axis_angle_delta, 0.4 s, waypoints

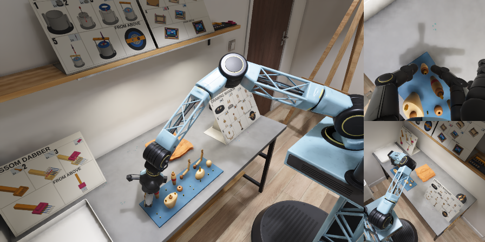R 523 713 62, 20 21 -96, 84 -55 5, 31, tips 0 -28 176, 30 125 157, 0 26 178, -30 123 159. Base. Camera -63 919 880, 66 -49 -57, -63 -78 -6

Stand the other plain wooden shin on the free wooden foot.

position: 0.0 0.0 0.1; rotation: 0.79 -0.60 0.14 0.1; gripper: 2.4; thumb: 0.0 0.5 0.0; index: 0.0 -0.1 0.1; middle: 0.0 -0.5 0.0; ring: 0.0 0.3 -0.3
base: 0.0 0.0 0.0
